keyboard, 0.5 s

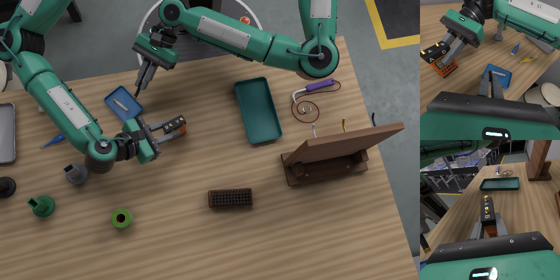R -49 1060 311, 78 42 46, 50 0 -86, 25. L -132 1040 429, -43 58 -70, -85 0 53, 7. Camera 1128, 5 97 26, 100 -5 0

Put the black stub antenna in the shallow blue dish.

R> r1 z37 L> e1 x7
